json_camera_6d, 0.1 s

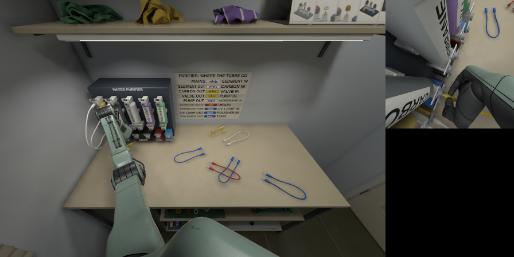R -476 30 876, -67 24 71, 71 50 50, 0, tips 23 42 129, 25 66 131, 8 54 76, -14 51 67. Base. Head -63 43. Camera 758, 0 -73 -68
{"arm": {"position": [-0.476, 0.030, 0.876], "rotation": [0.234, -0.835, 0.498, 0.709, 0.497, 0.501], "gripper": 0.000, "thumb": [0.023, 0.042, 0.129], "index": [0.025, 0.066, 0.131], "middle": [0.008, 0.054, 0.076], "ring": [-0.014, 0.051, 0.067]}, "base": [0.000, 0.000, 0.000], "head": [-1.108, 0.749]}

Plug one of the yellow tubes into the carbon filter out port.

{"arm": {"position": [-0.475, 0.026, 0.878], "rotation": [0.238, -0.834, 0.498, 0.708, 0.500, 0.499], "gripper": 0.000, "thumb": [0.028, 0.069, 0.110], "index": [0.031, 0.041, 0.112], "middle": [0.008, 0.054, 0.076], "ring": [-0.014, 0.051, 0.067]}, "base": [0.000, 0.000, -0.001], "head": [-1.105, 0.749]}
